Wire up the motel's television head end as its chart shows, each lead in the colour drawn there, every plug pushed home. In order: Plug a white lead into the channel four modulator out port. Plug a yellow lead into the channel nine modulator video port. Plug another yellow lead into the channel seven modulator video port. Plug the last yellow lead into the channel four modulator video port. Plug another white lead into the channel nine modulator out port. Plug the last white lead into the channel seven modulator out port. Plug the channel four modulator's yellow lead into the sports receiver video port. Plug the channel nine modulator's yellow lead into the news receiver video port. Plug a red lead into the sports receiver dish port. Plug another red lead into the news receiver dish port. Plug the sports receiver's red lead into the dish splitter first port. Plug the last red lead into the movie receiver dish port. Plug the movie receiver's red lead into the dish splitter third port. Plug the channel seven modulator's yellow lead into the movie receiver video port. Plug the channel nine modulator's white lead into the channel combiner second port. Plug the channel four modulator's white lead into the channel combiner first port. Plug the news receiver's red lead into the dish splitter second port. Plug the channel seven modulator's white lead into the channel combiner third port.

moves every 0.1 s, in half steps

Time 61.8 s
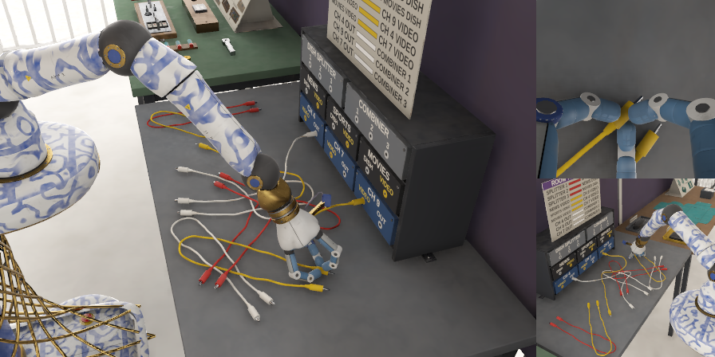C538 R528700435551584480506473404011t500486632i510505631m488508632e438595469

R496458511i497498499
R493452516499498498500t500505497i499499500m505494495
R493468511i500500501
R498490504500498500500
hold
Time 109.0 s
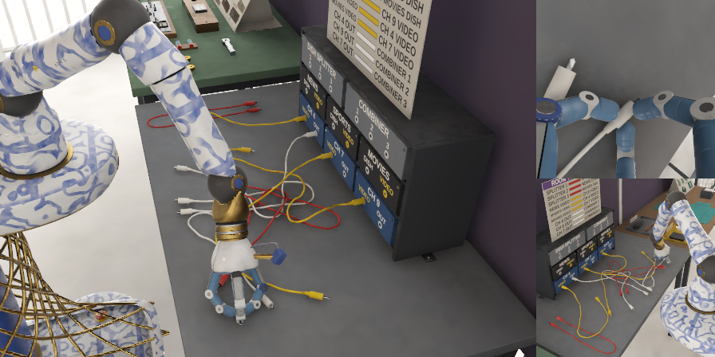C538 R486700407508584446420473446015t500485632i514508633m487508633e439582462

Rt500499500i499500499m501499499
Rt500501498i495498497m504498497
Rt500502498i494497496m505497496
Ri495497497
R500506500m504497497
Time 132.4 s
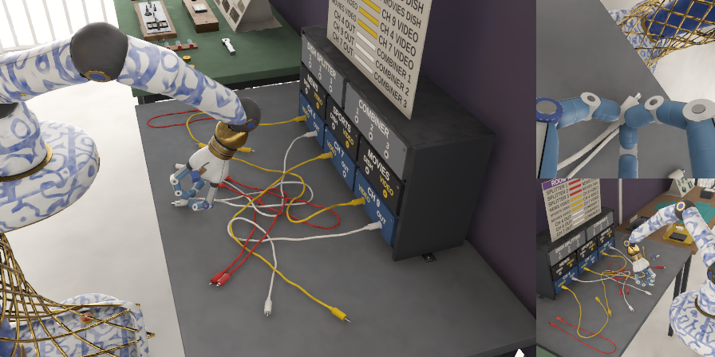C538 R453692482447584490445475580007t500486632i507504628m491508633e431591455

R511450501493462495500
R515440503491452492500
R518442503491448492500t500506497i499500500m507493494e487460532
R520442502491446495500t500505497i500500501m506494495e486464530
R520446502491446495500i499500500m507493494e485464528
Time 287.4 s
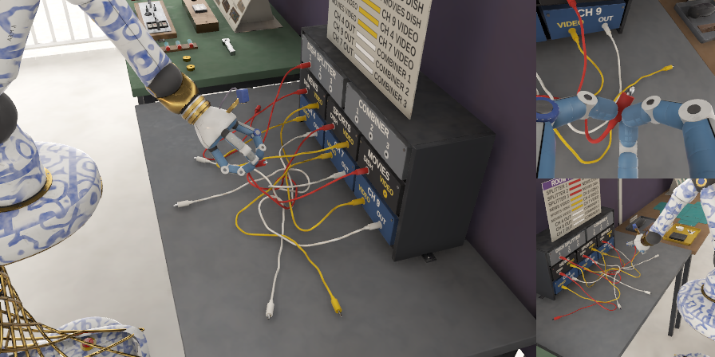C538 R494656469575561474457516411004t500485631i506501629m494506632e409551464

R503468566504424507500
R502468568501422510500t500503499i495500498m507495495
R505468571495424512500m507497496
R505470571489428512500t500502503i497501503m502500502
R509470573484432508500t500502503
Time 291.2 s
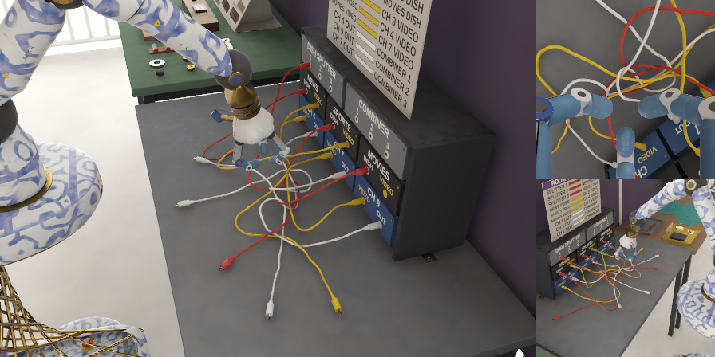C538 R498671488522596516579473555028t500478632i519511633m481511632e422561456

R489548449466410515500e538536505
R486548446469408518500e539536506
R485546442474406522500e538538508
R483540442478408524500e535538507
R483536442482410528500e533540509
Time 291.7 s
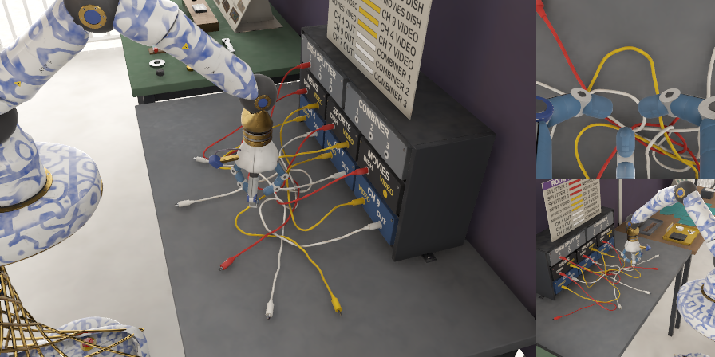C538 R493683472495600499508502600028t500478632i519511633m481511632e432571457

R482532444486414530500e532540510
R481528446490418532500e529538510
R481522446491422533500e526536509
R482518450494428534500e523536509
R484514456498436533500e520534509
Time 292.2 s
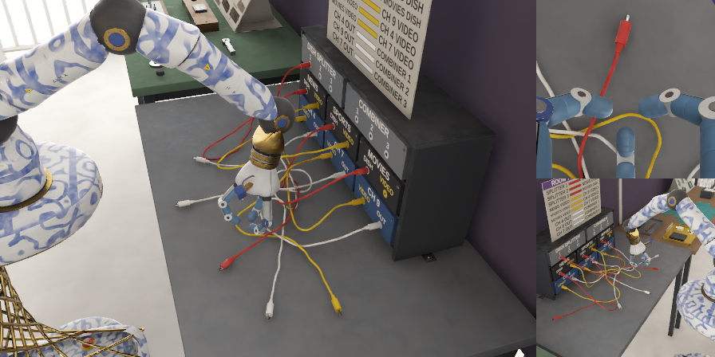C538 R487689457473594480438499579028t500478632i519511633m481511632e440581459

R484510462501442533500e518530509
R486508465502450530500e518528509
R487506469502458527500e515526508
R489502475502466524500e511522507
R492502481501472520500e509518505
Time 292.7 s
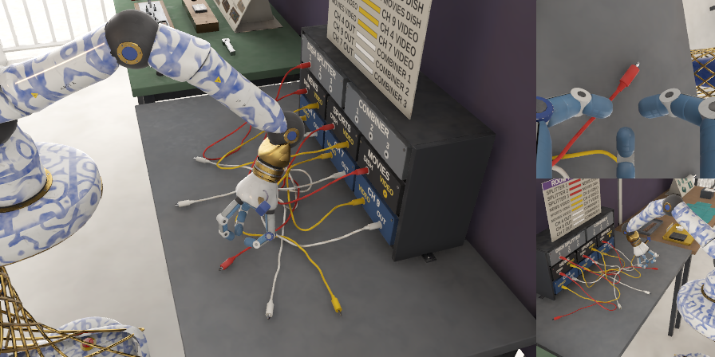C538 R484691448460586468415478547028t500478632i519511633m481511632e444588461

R494500484502480514500e507512505
R495500491501488510500
R497500497
hold
hold
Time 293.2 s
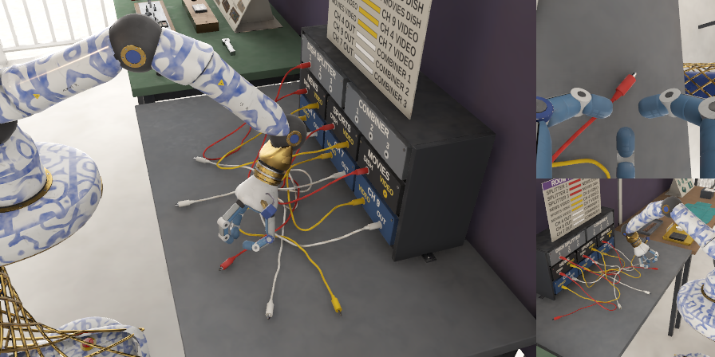C538 R483691446458584465413473541028t500478632i519511633m481511632e445590461

R492508491501492502500
R485516482503486500500
R481520480502482499500
R482522481500480500500
R487526485500484500500
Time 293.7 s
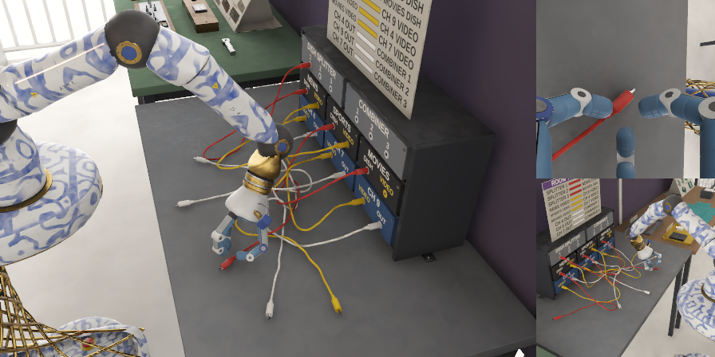C538 R479696442463584460408472527028t500478632i519511633m481511632e444588461

R490526488500492500500
R494524492
R497518497
R499510498
hold
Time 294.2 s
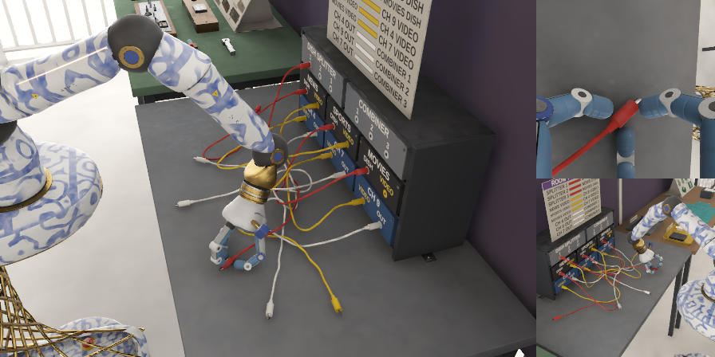C538 R478700440464584459407473526028t500479632i519511633m481511632e445590460

hold
Rt500503501i498499500m502499500
Rt500505501i496498500m504498500
hold
Rt500504500i496497500m504498500
Rt500504500i496497500m504498500
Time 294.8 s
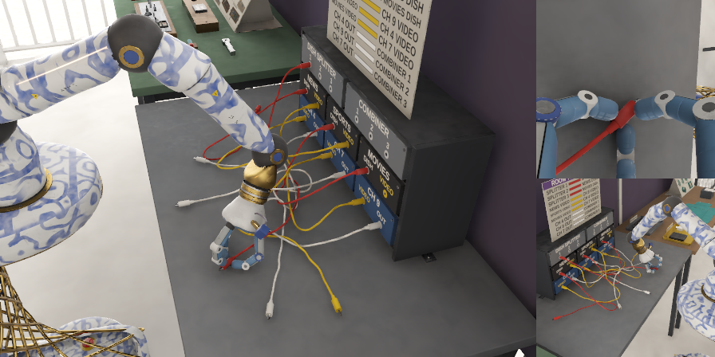C538 R478700440464584459407473526018t500484633i515508633m485509632e445590460

Rt500504500i496497500m504498500
Rt500504500i495498500m504497500
Rt500500499i497499499m502498499
Rt500502497i495498496m504497496
R500504500
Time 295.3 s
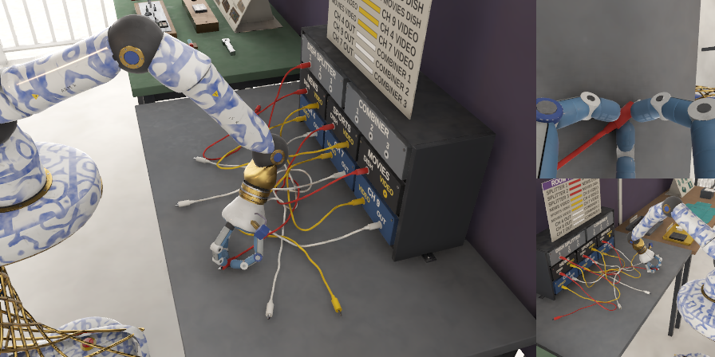C538 R478700440464584459407472526012t500486632i511507631m487507632e445590460

Rt500502498i497498498
hold
R500502500t500502499m504497497
hold
R500504500
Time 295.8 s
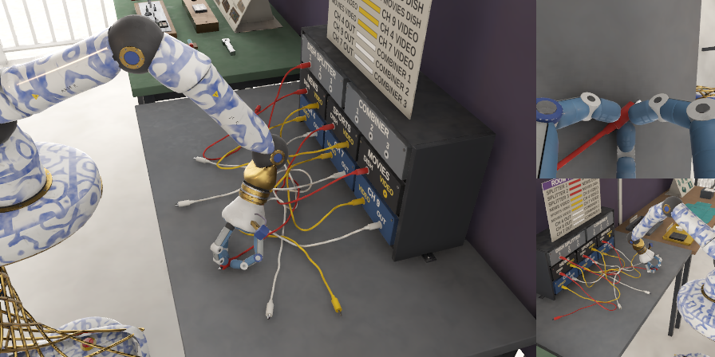C538 R478700440464584459407472526011t500486632i510506630m488508632e445590460

hold
R500500500
R501488502
R501472504t500503498m505496496
R502456509503506497500t500505498i498498500m506495496
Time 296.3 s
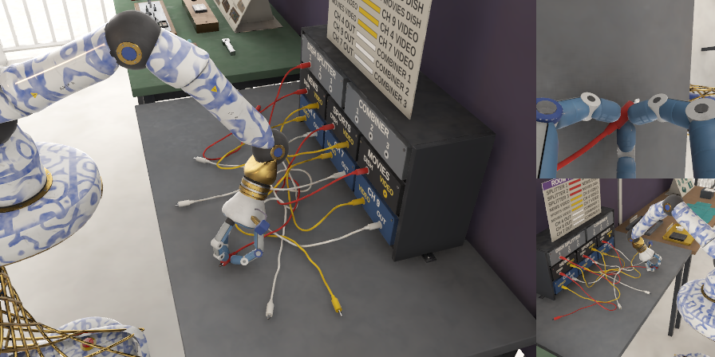C538 R478696441464584460407473526011t500486632i510505630m488508632e444588460

R502450512507512496500
R499468508506510498500t500505497
Rm506494495
Ri499499500
hold
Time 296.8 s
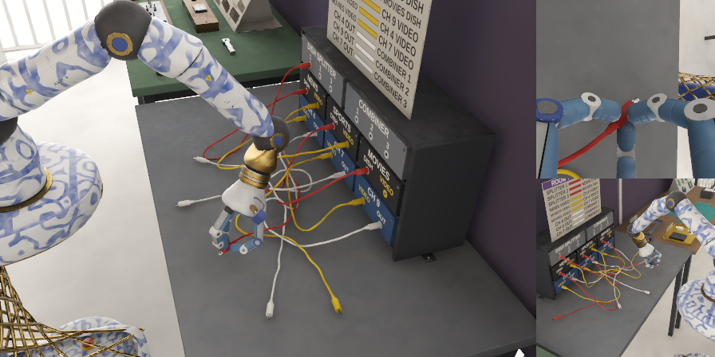C538 R478691442463586465408473530010t500486632i510505631m488508632e441583459

R500498500500502500500m506493494
R500494503502508499500t500505496i498498499
R501488507502514496500
R499482511502522493500t500506496
R499478514506528492500
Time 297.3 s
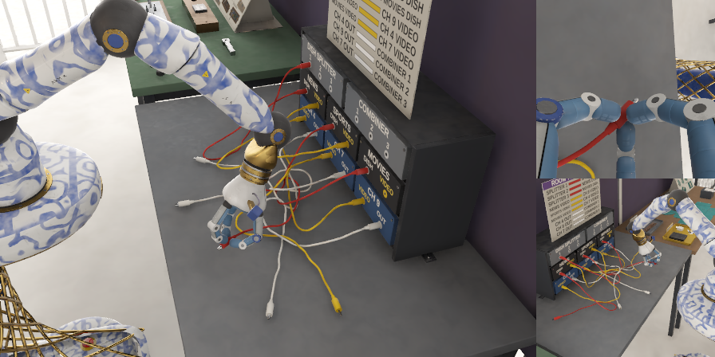C538 R478688445462588471412476542010t500486632i509504631m488507632e440582458

R498474517508534491500i499499500m507493494
R500472521507540489500m507492493
R499472527505548488500i500500501
R500472528505552488500
R500472528504552489500t500507495i499500500m508491493
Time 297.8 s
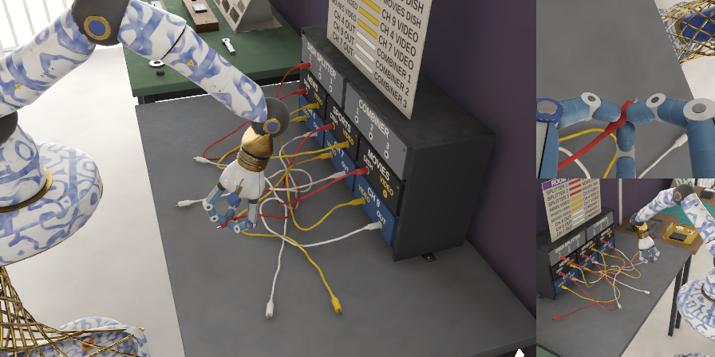C538 R478681452465593491435482573010t500486632i509504631m488507632e436575455

R502476530504554489500t500508494i497499499m509491491
R503478531501554489500i496498499m510490491
R502480530499554490500i498499499m509490491
R501482533499554490500t500509494i497498499m510490490
R503482531499554493500
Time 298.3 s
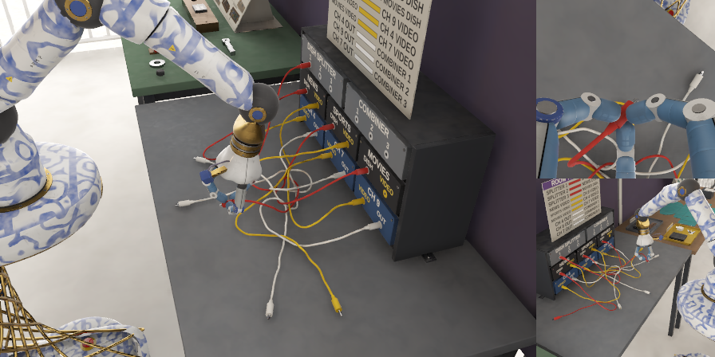C538 R479675461474596507478487597010t500486632i509504631m488507632e430568456

R504484530498554494500t500508494
R503486531498554494500i497499499
R503486531499554496500
R504486530497554497500
R504488530497554497500
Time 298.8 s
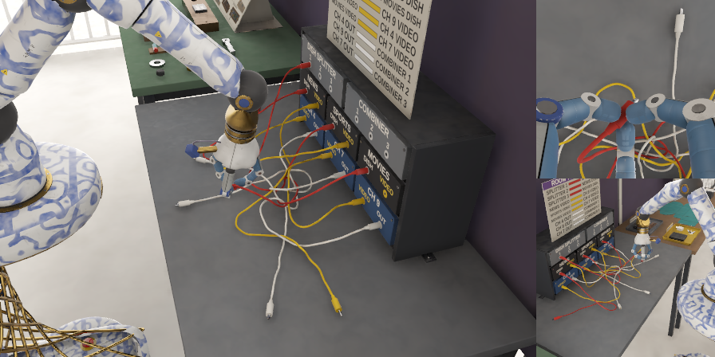C538 R480671470484597516528489595010t500486632i509504631m488507632e425563459

R503490529499554498500t500509494i498499500m510489490
R503490529500554500500
R505490527500554500500
R504490530502554499500
R506490529503554500500
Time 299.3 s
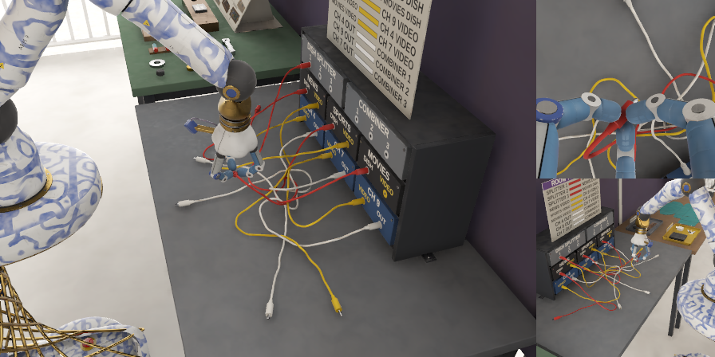C538 R481669478495597522572489569010t500486632i509504631m488507632e421559464

R506490529503554500500
R507490530503554500500i499500501
R506490529506554501500
R509488529507554499500
R509486529507554496500
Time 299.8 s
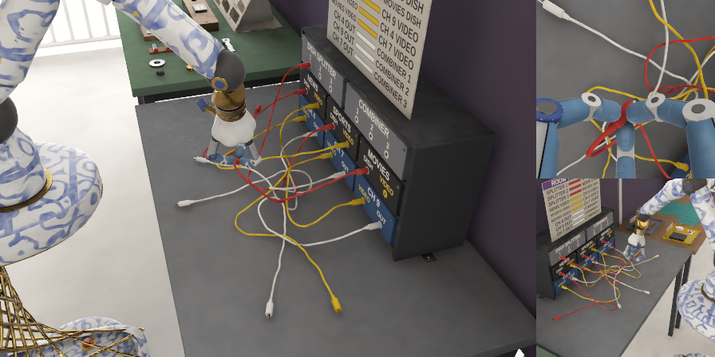C538 R484666486507596526596487524010t500486632i509504631m488507632e417556468

R508486532509554495500
R510486534510554494500
R513484534510554494500
R513482534511552491500
R514482535511552488500
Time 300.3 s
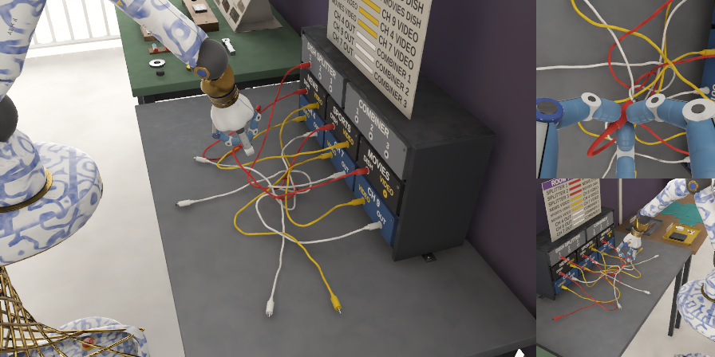C538 R487662495527592527594481473010t500486632i509504632m488507632e410553472

R518478540511552485500
R524472548513550481500
R535462557514544476500
R547454565514538470500
R562448574513528466500
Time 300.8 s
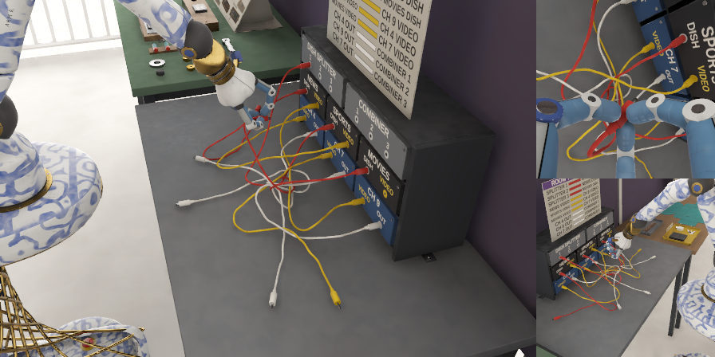C538 R498652510555580522569471434010t500486632i509505632m488507632e403550480

R575448578512520464500
R587464570510514468500
R591482562508510472500
R582496549506506479500
R569506536504500483500
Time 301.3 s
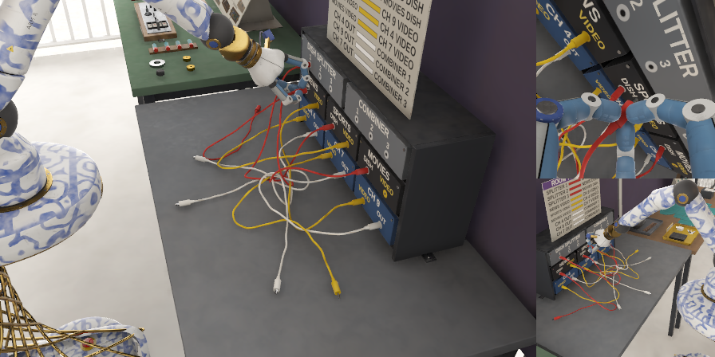C538 R520645526574564521554462425010t500486632i509505632m488507632e410558492

R553508523504496486500
R538508515502496490500
R520504509
R507502505500498497500t500507495i500500501m508491492
Rt500506496i501500500m507492493
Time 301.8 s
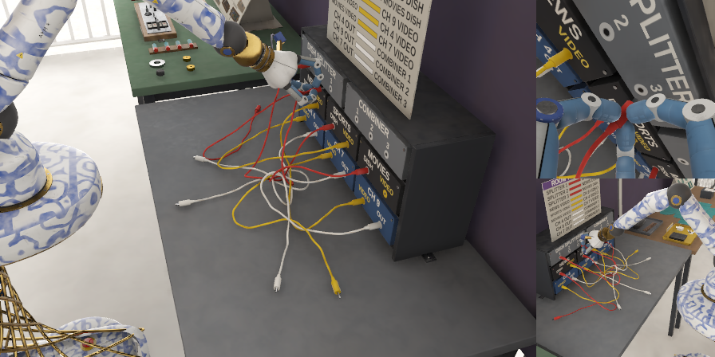C538 R527646529578559523553460425010t500486632i509505632m488507632e418563490

hold
Rt500506495
hold
hold
hold
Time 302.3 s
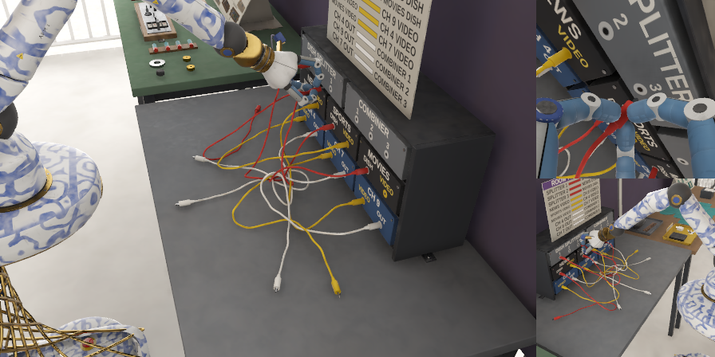C538 R528646529578559524553460425010t500486632i510505632m488507632e418563489

hold
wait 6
R507500505
R515500508
R516504507
R514504504
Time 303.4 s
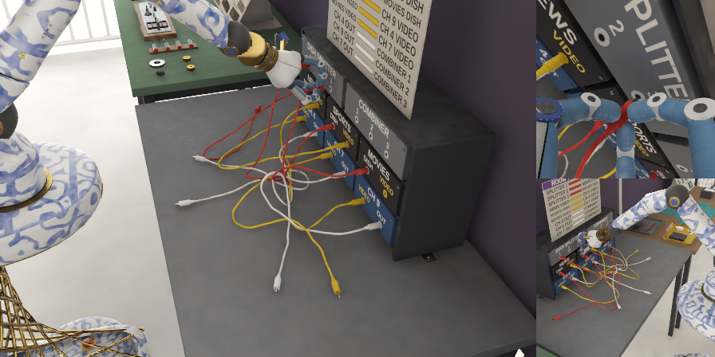C538 R530647531577559524553460425010t500486632i510505632m488507632e419565491

R510504499
R509506498
R506506498
R506504498t500506497i497499498m507493494
hold
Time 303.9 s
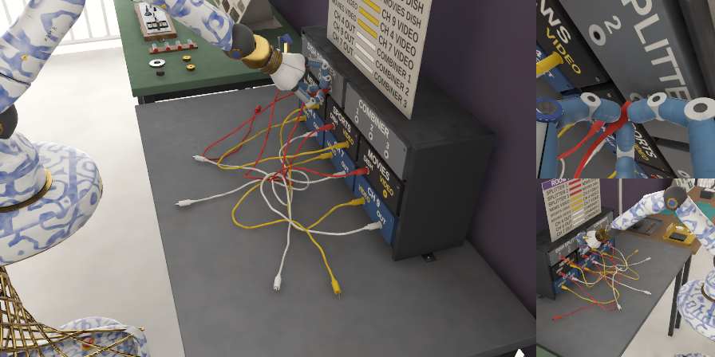C538 R532648530578559524553460425010t500486632i510504631m488507632e421566491

R506504498i496499497
R509504498t500507495i495498497m508492492
R509506498500500497500t500508495i494498497m509491492
R504504499503502487500t500508494m510491491
R502500499505502478500e526504453
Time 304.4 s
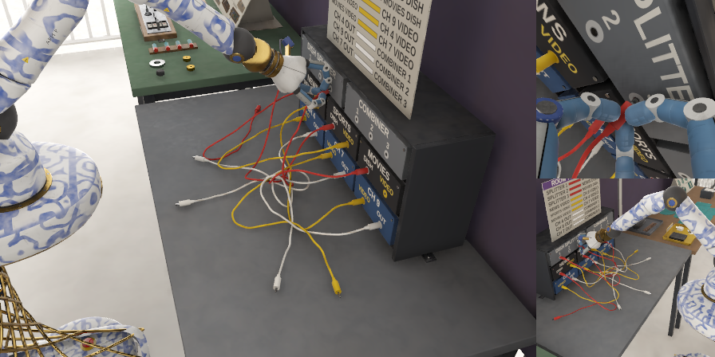C538 R533649530580555524551458425009t500486632i508504628m487506632e423567489

R500494500508500472500i496499500
R501492502508500470500
R501490504510500468500i499500501
R501490504510500471500
R503492503506498482500
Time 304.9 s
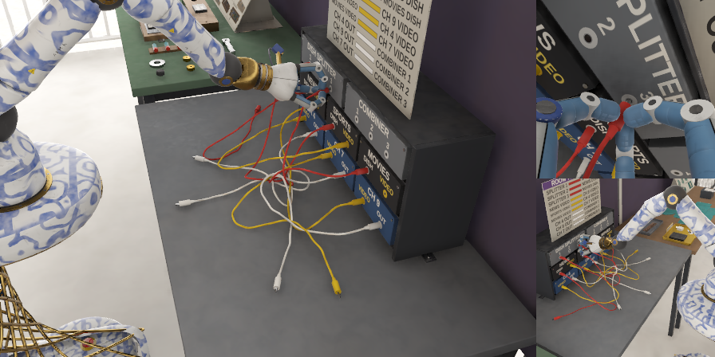C538 R533647530591531526539452421008t500485632i506503629m488506632e430570480

R505492503
R507494502502500496500i500499500
R508494504
R508498504
R510500502
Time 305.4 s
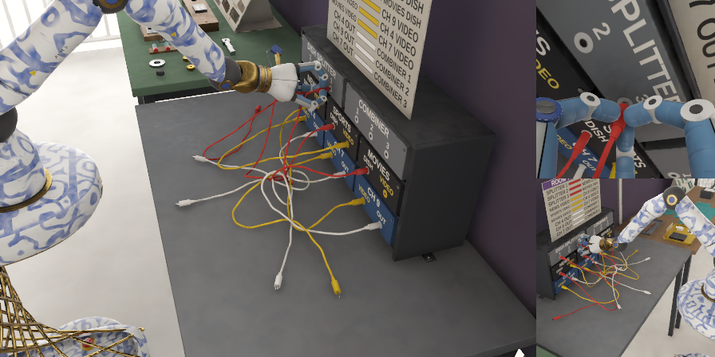C538 R533646531592528527538452421008t500486632i507503630m488506631e431571480

Ri501499500m509491492
hold
hold
R504496502t499509494i499499499m510490491
hold
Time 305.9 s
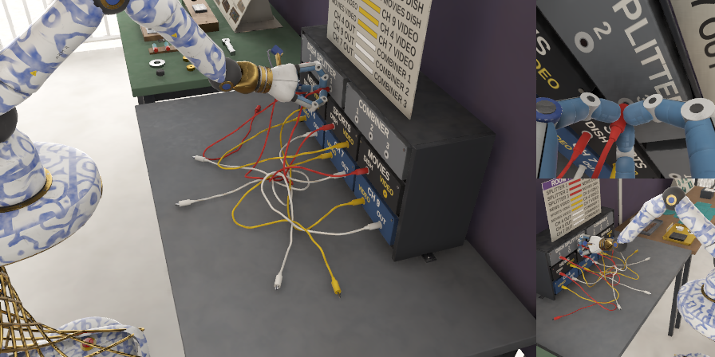C538 R534646531592528527538452421008t500486631i508503630m488507631e431572480

Ri496499497m510490492
R507496502
R510498502
hold
R510498502
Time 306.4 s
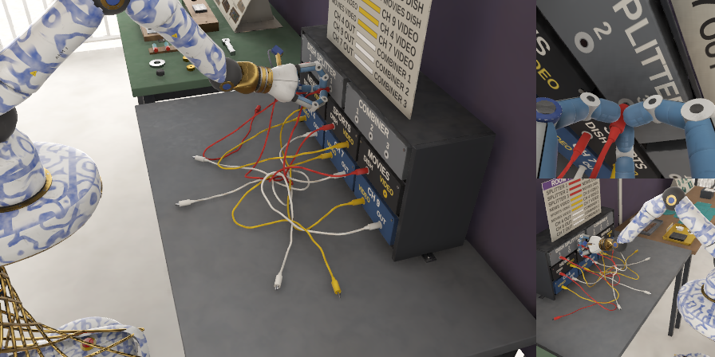C538 R534647531592528527538452421008t500486631i507503629m487506631e431572480

R508498501
hold
hold
R506498501500500500500t500505498i498499499m506495497
R502498499t500501500i499500500m501500500
R495500497t500499500i501501500m499500500
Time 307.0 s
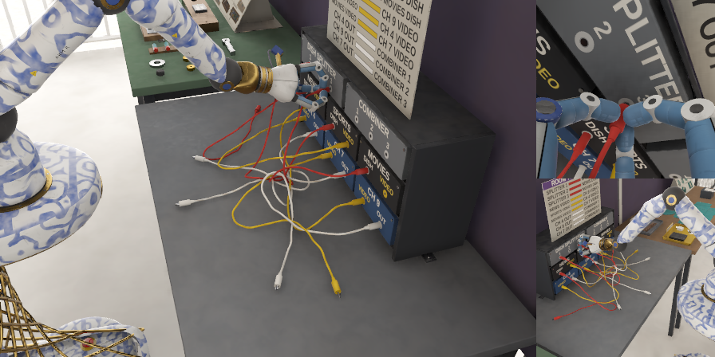C538 R534646531592528527538452421008t500486632i507503629m487507631e431572480

R488504495t500498500i502501500m498501500
R483506496t500497499i503502500m498500499
R483506496t500501499i501500500m501499499
R487506497t500501500i501501501m501499500
R490504498i503502502
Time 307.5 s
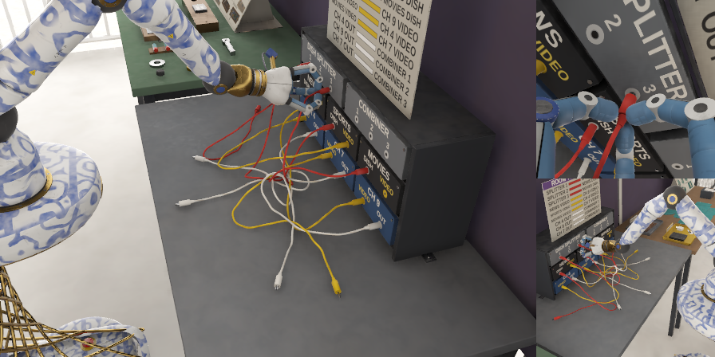C538 R530648529592528527538452421012t500484631i509504629m486507631e430571479

hold
Ri503502501
Rt500502501i500501502m501500501
Rt500504501i497499502m503499501
Rt500504501m504499501
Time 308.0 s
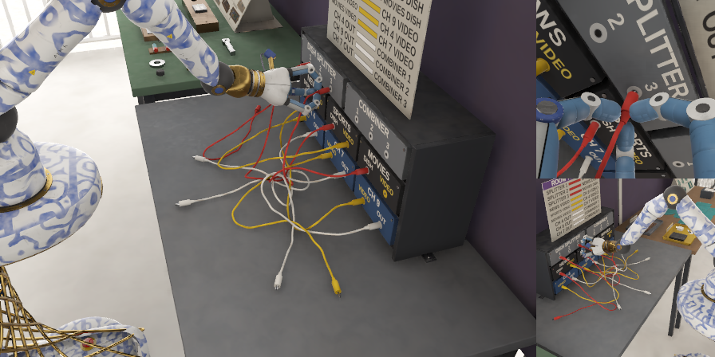C538 R529648529592528527538452421010t500487633i511506633m488506632e430570479

Rt500505500i496498500m504498500
Rt500505500i500501500m500501500
Rt500505500m500501500
Rt500503497i494497496m506497496
hold
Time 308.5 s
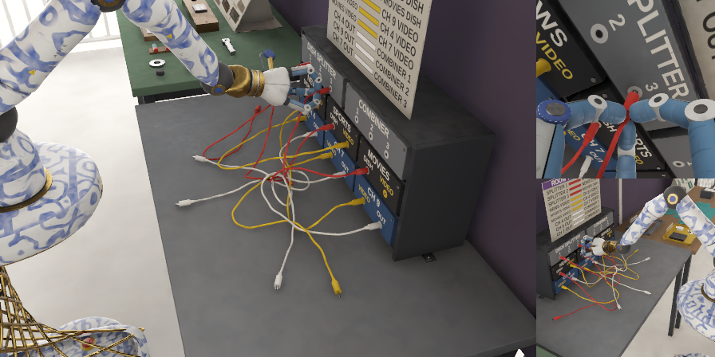C538 R529648529592528527538452421007t500491632i510506633m489507633e430570479

Rt500502497i493495496m507495496
R503496500t500503498i493496496m507496496
R506494501t500504497i492496495m508496495
R510496502t500505497i491496495
R514498504i491495494m509495494
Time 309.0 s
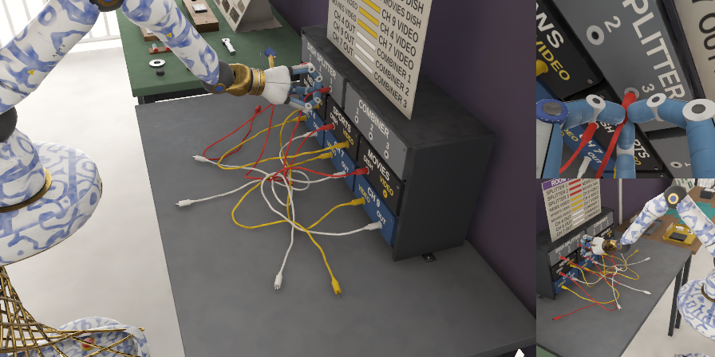C538 R530647529592528527538452421006t500490631i509505633m490506632e430570479

R517498504t500506497i490495494
R519498505i490494493m510494494
R522500505t500507496i489494492m511494493
R521502506i488493492
R518504503t500508496i488493491m512493492
